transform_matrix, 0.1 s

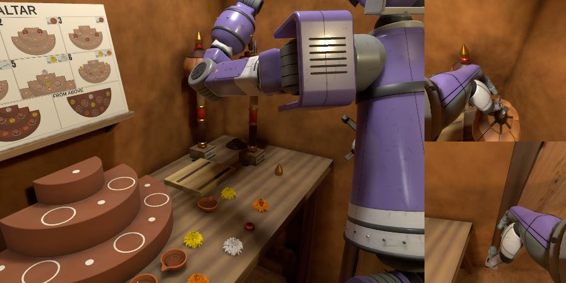R 435 -183 69, 34 22 -91, 54 -84 0, 30, tips 16 16 107, 16 78 108, 6 43 74, -10 40 66. L 630 183 455, 44 -50 -75, -67 -74 10, 9, tips 15 -30 124, 15 -64 126, 6 -43 70, -10 -40 65. Base. Camera -549 451 562, 92 -11 -37, -12 -99 -2
right matrix: 0.768 0.543 0.339 0.435 0.495 -0.840 0.223 -0.183 0.406 -0.003 -0.914 0.069; gripper: 0.030; thumb: 0.016 0.016 0.107; index: 0.016 0.078 0.108; middle: 0.006 0.043 0.074; ring: -0.010 0.040 0.066
left matrix: 0.603 -0.667 0.437 0.630 -0.456 -0.738 -0.498 0.183 0.655 0.101 -0.749 0.455; gripper: 0.009; thumb: 0.015 -0.030 0.124; index: 0.015 -0.064 0.126; middle: 0.006 -0.043 0.070; ring: -0.010 -0.040 0.065
base: 0.000 0.000 0.000

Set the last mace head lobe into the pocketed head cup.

right matrix: 0.768 0.543 0.339 0.435 0.496 -0.840 0.223 -0.183 0.406 -0.003 -0.914 0.069
left matrix: 0.602 -0.668 0.437 0.635 -0.456 -0.737 -0.498 0.189 0.655 0.100 -0.749 0.461; index: 0.015 -0.063 0.126; middle: 0.006 -0.044 0.071; ring: -0.010 -0.040 0.066
